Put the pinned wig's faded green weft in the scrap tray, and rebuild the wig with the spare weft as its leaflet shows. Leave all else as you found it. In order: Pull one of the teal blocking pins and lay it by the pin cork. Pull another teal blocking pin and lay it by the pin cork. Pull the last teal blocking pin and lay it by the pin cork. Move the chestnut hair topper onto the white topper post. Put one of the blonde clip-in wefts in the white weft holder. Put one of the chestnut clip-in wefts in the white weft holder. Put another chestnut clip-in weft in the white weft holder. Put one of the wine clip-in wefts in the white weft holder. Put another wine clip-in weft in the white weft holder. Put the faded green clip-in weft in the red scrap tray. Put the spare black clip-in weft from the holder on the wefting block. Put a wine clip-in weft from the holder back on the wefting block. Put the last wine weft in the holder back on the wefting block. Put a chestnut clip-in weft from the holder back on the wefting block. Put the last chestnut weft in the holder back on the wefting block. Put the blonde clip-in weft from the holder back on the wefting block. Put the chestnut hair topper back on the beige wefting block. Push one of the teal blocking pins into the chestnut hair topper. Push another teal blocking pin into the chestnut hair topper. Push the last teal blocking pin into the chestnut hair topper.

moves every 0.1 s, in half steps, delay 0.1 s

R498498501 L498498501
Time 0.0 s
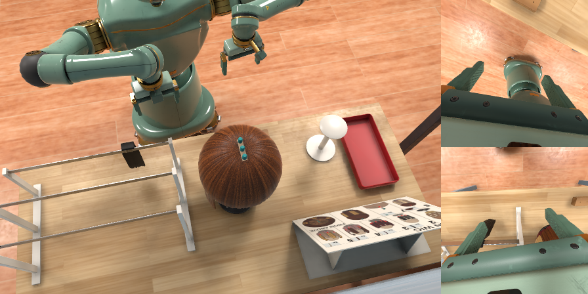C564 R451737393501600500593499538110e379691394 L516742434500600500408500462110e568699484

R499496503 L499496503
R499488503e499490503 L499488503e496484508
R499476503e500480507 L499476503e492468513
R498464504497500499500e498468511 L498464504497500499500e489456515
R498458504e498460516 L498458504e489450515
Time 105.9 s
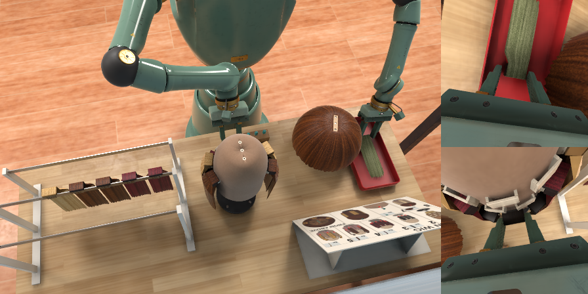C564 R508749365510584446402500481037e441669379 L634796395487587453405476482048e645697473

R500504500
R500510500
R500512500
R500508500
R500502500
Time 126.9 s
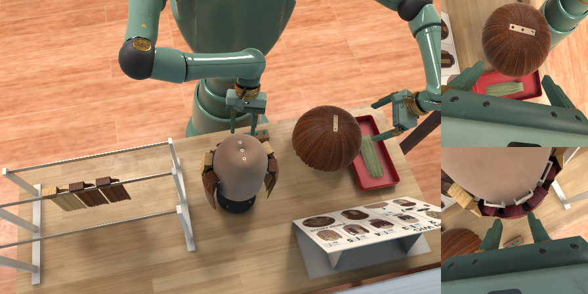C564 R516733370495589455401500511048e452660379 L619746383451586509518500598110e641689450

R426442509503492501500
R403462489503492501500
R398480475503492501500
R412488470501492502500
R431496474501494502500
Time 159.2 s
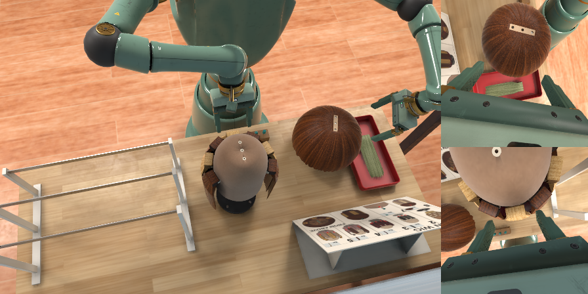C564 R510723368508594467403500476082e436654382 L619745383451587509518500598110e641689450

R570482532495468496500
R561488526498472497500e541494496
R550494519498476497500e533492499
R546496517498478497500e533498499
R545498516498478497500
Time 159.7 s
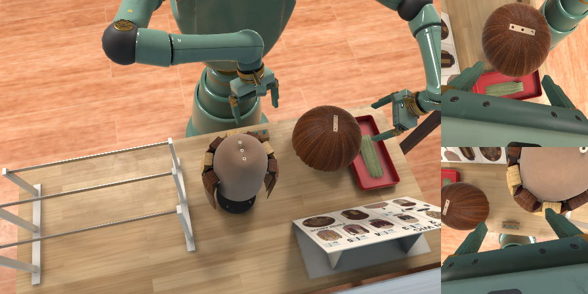C564 R527718375520593468413502451110e447651381 L619745383451587509518500598110e641689450

R546498514498480497500
R545502516498480497500
R545502516498478497500
R547504516498478497500
R560512520497472495500
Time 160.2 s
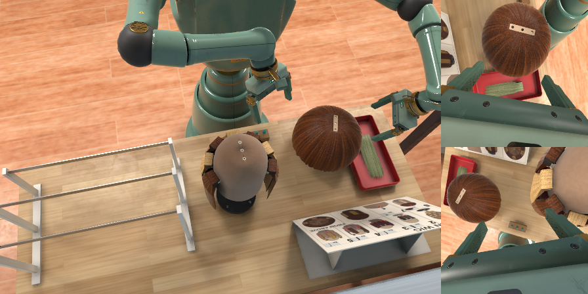C564 R539719379527591470424502436110e455653380 L619746383451587509518500598110e641689450

R567522524497466495500
R570532525497462495500
R567544524497462495500
R563554525495460493500
R557560524495462493500
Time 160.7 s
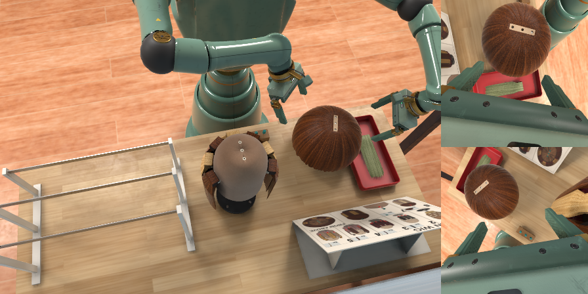C564 R556726384538590478446502416110e466660380 L619746383451587509518500598110e641689450

R556566525495462493500
R552566523495462493500
R542556520497468495500
R531540513498478497500
R514522507498488497500
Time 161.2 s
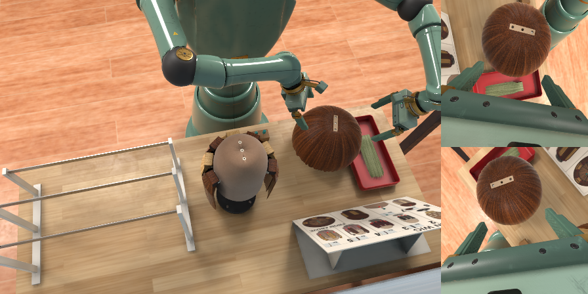C564 R570742390547587489476500403110e476673381 L619746383451587509518500598110e641689450

R505506504
hold
hold
R494518502 L503518501
R488538503 L506540501
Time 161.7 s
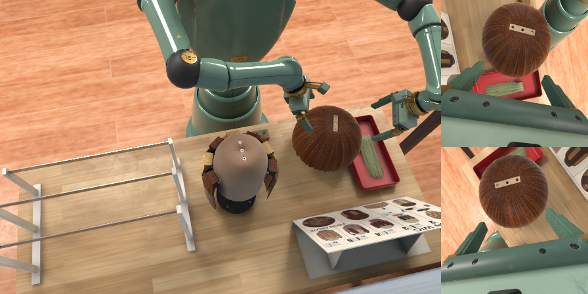C564 R572745391549587490482499402110e477676382 L619746383451587509518500598110e641689450

R483564507 L510564500
R478580510e493546505 L514580500
R476588511e493552507 L517590500
R475588510e491556508 L516590502499502498500
R478588510 L513588501
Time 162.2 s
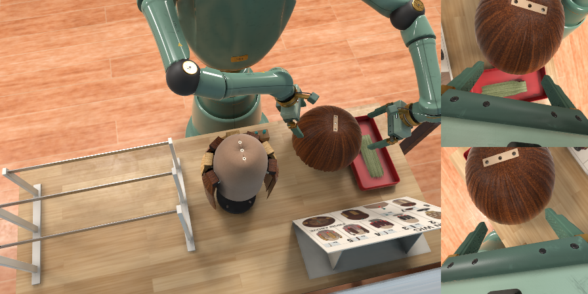C564 R568761392549587490481499402110e476686383 L622762382450586509518500598110e637696447

R483584507500502500500 L510584500
R493570505 L503570501
R504554502 L495554503
R512530499500500500500 L488530503
R516510499 L482510502
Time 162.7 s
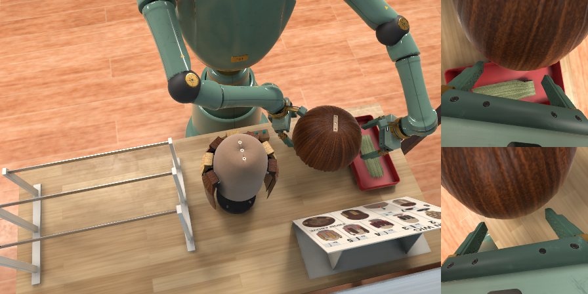C564 R565781393549587490481499402110e475700386 L623782383450586510519500598110e630706441

R518500498 L481500504
R517496496 L482498502
R515496497 L485500503
hold
hold
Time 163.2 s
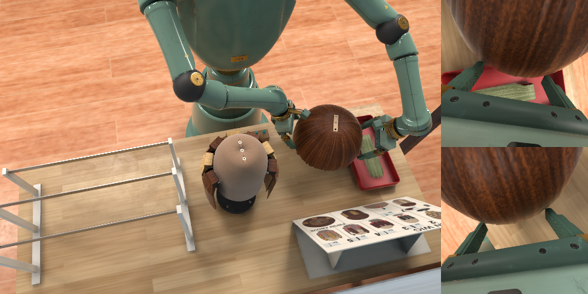C564 R567783393547588490481500402110e478701388 L621783383452587509518500598110e631706443

hold
R513480498 L482488502
R513462498 L482470502
R512444497 L484450501
R512432497e499454484 L482436502
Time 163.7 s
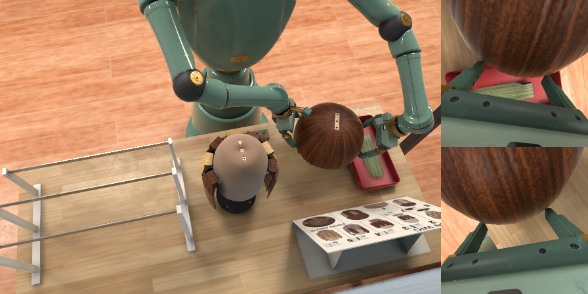C564 R567779393547588490481500402110e478699387 L622779383453588508518500598110e633705444

R512416497 L484422501e525462515
R512406497 L482414502502502506500e523458513
R508404494499498496500 L479410502502500506500
R505404489 L476408500
R500402486499496496500 L473406499502498506500
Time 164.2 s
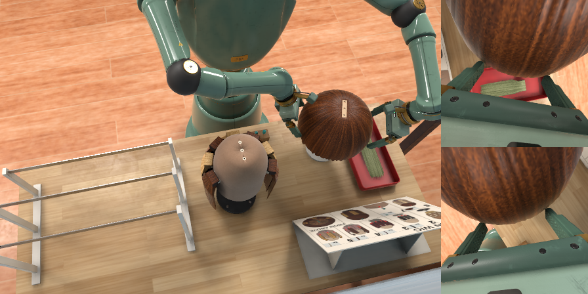C564 R567758393547588491482499402110e476684382 L621758383453588508517500598110e639695449

R498400482499494496500 L470404499500496507500
R494400480501492494500 L466406499499494506500
R490398478501492494500 L463404499499494506500
R489400476499492496500 L462404497500494507500
R489402476499492496500 L462404497500494507500
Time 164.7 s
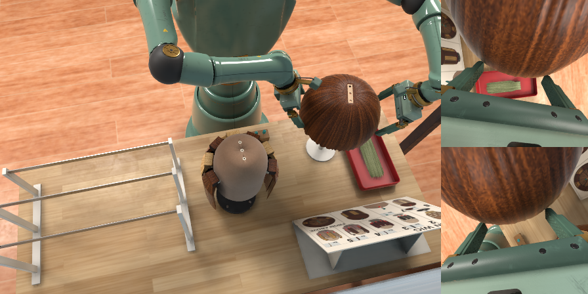C564 R562733388548588494488500401110e468668379 L617734383453588505511500599110e643685452

R489406476499492496500 L462408497500492507500
R489404476501492494500 L459406497500492507500
R485410474501492494500 L455412494500494507500
R478418471499492496500 L450420491499494506500e496468483
R470432467499492496500 L441434485499494506500e493472478
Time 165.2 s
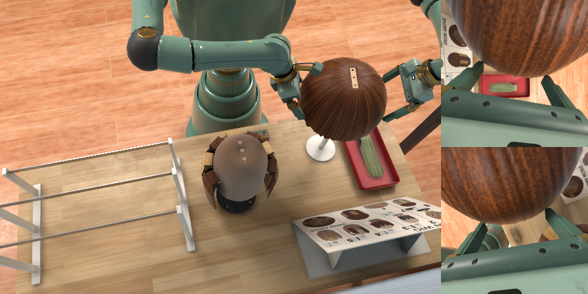C564 R555711382548588499497500400110e458656380 L611711381452588501503500600110e644677452

R464442464499492496500 L433444480500494507500e489478473
R454458461499494496500 L425458476500494507500
R447468458499494496500 L418468471499496506500
R440482454499494496500 L410482467499496506500
R432488450499494496500 L402488463499496506500
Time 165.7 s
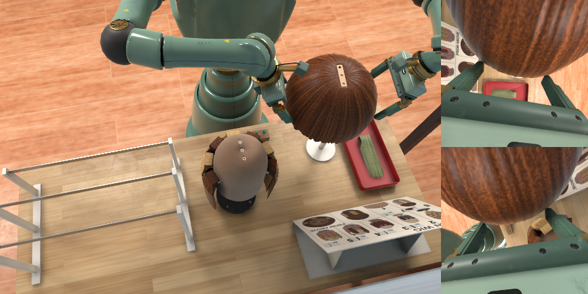C564 R541699372548588502504500400110e445651381 L597700375452588498495500600110e641671446

R429496449499494496500 L398496461499496506500
R427498450499494496500 L398496461499496506500
R428498452499494496500 L398498461500496507500
R427498450499494496500 L398498461500496507500
R428500452501494497500 L400498459499496506500
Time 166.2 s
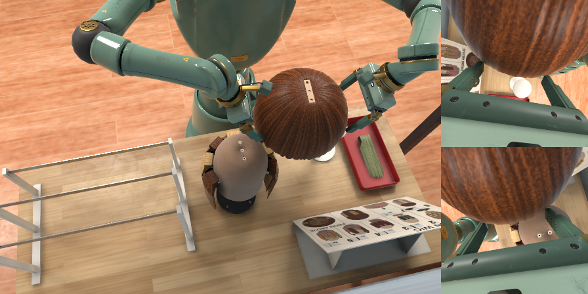C564 R520698358548587505510500401110e428654384 L575700365452588495489500599110e633670433

R428500452501494497500 L401498461499496506500
R427498450501494497500 L400496459499496506500
R428500452498494497500 L401498461499494506500
R434504456498494497500 L405502463e441494453
R439510460498494497500 L411508466501496504500
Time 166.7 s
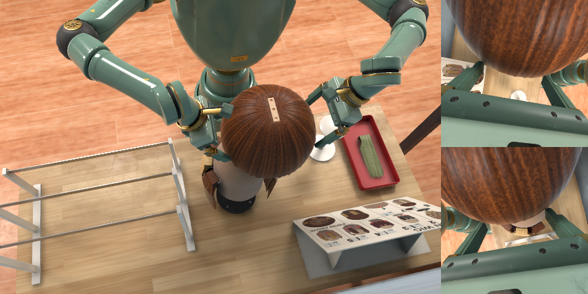C564 R499699345548587508516500401110e418657387 L553700355452588492483500599110e620670419

R450524466499494498500 L423522473501496504500
R466540475 L438540480
R483558485499496498500 L454560486499498506500
R494572495e493530500 L468572493
R504586502e496536498 L477584499
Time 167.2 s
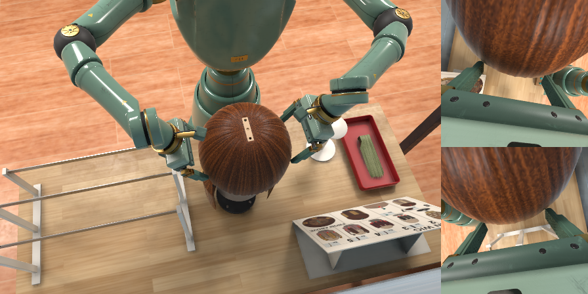C564 R486709337548587509519500402110e415661388 L541710349453588490480500598110e610672412

R509588506e499542496 L484588501
R512582507e502542496 L487582502
R512570507499498496500e504538495 L487572502
R512552507e503526498 L487552502
R512538507 L487538502
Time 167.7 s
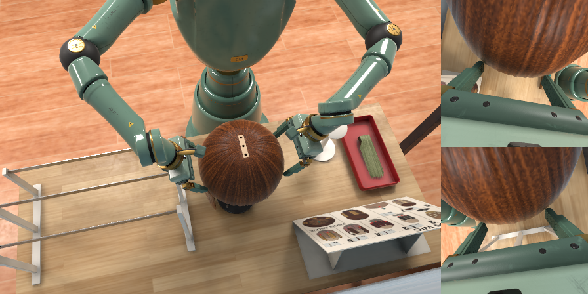C564 R485730336548587509519500402110e414670387 L540731348452587490480500598110e609685413

R512526507 L487526502
R513520508 L488522503
R513512505 L487512502
R513502505 L488504501
hold
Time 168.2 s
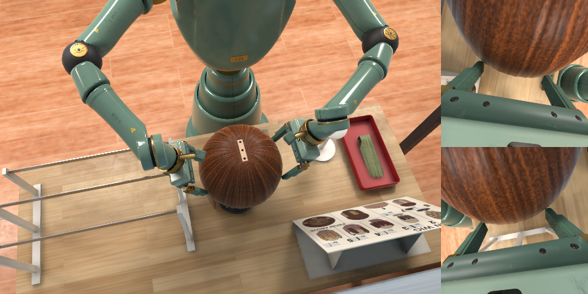C564 R485735336548587509519499402110e415674387 L540736348452587490480501598110e608689413

hold
R503502505 L498502504
R492500503 L509500506
R483482500 L519482506
R474460498500498500460 L529460507
R467446513494488502460 L549444515
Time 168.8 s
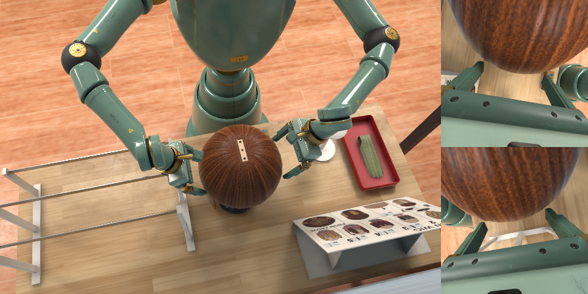C564 R483734336549587509520500402110e414674388 L541735349451587490480500598110e610689414

R464446529491478504460 L572440524
R472456548487472506460 L583440533
R483468560488470508460 L585438539
R492482563488472508478 L584436545
R499492559490476507500 L582436549
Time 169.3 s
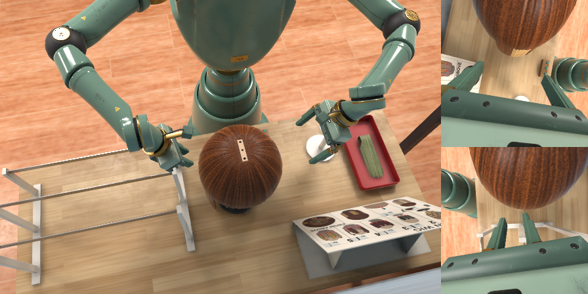C564 R476723345543590510537493407030e405667393 L559720355451586489480501598110e623681423

R502496557492478506500 L580436550
R505496557492478506500 L576440547
R508498569490472507500 L563450539
R515504579487468506500 L546466529
R524510578486466507500 L526482516
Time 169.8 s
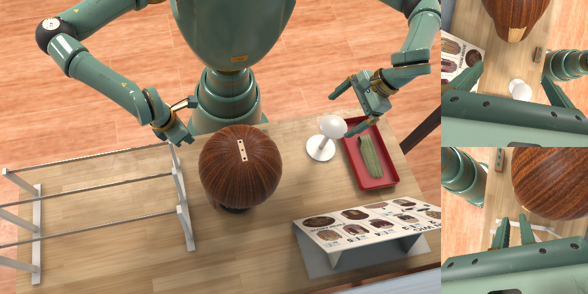C564 R477722360536593510557487419019e400665398 L578705367451586489480501598110e636674436

R534516574486466507500 L509492506
R542522566487466509500e529486478
R552528559487466509500
R559532552486466507500 L501500502
R564538548487466506500
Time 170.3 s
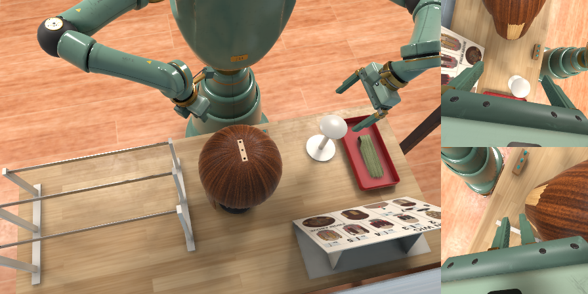C564 R487727378525596507580483442019e405663394 L581703368451587490480500598110e637672439

R569540545486466507500
R571540544486466507500
R570540542486466507500
R568544539485466506500
R566548533485466506500
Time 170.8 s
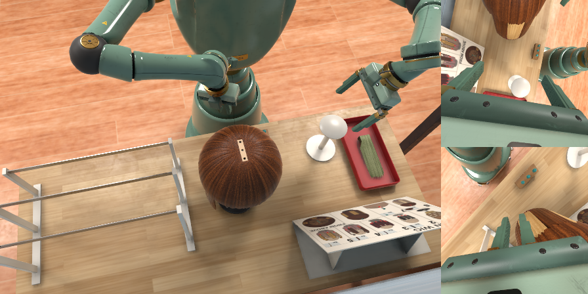C564 R505737389517599501594484471019e426664383 L582703368451587490480500598110e637673439

R566552525486466507500
R564558519486466507500
R563562515485466506500
R564562512485466506500
R560562510485468506500
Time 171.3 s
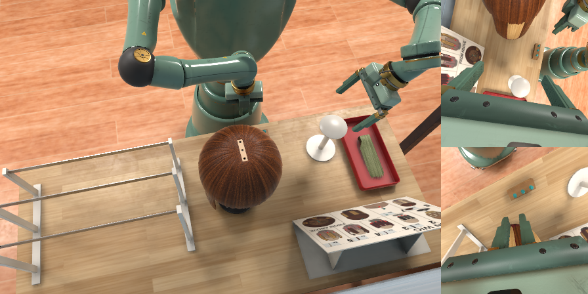C564 R522752395511599492599489503019e453669378 L582703368451587490480500598110e637673439

R552556508487472506500
R542548505489476505500
R535542505491480504500
R532544505492482503500
R529552504492484503500
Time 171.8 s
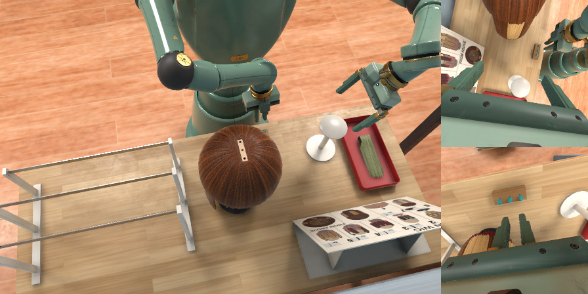C564 R535766397508598484596497527019e473676381 L582703368451587490480500598110e637673439

R524558503494486502500
R514558503
R504550502
R498532501
hold
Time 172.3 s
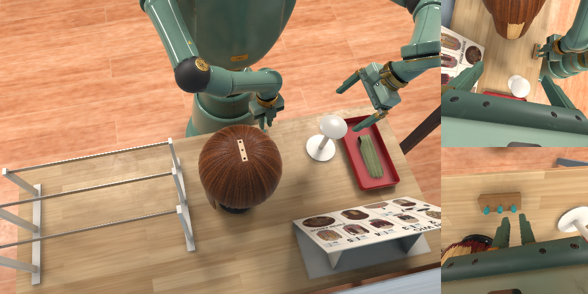C564 R540781398508598481593500537019e481686385 L582703368451587490480500598110e637673439

R500500500
hold
R500502500
R500518500
R498534501
R499536503
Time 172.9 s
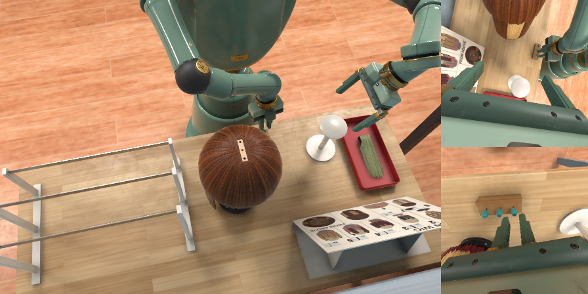C564 R540784398508598481593499536019e482688385 L582703368451587490480500598110e637673439

R501526502
R500514500
hold
hold
R498498501500500500481
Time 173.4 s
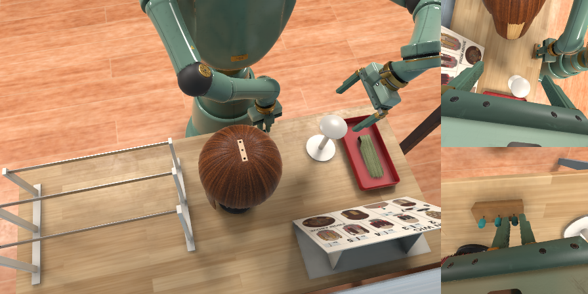C564 R540790398508598481593500536019e482693387 L582703368451587490480500598110e637673439

hold
hold
hold
R501494502
R501468502
R499438498
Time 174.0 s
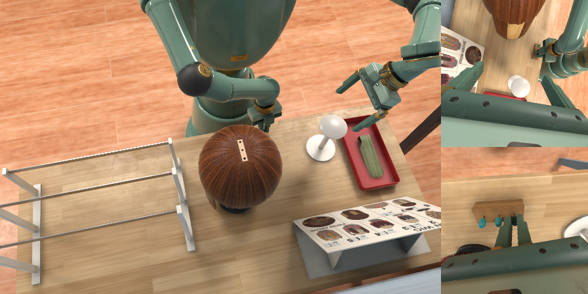C564 R540789398508598481593500536011e482692387 L582703368451587490480500598110e637673439

R495414489500504500500
R490402478498508501500
R485396471498508501500
R485396471501508502500
R485394471501510502500
